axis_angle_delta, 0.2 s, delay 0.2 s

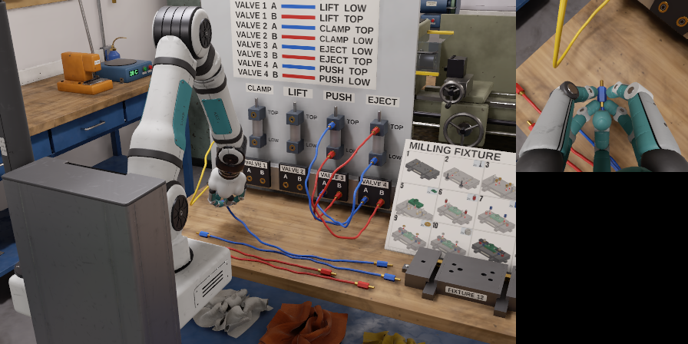R 592 176 78, 39 38 -84, -8 -89 -44, 21, tips 0 -24 147, 23 -7 147, 7 8 145, 12 -17 93, -9 -4 145. Base. Camera -719 -664 799, 81 45 -38, 47 -88 -3

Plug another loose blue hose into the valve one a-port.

position: 4.8 -0.3 0.4; rotation: -0.23 -0.17 -0.96 17.4; gripper: 0.6; thumb: 0.0 0.0 -0.1; index: 0.0 0.0 0.0; middle: -0.9 -0.7 -0.7; ring: 0.0 0.0 0.1; little: 1.0 0.6 -0.7
base: 0.0 0.0 0.0
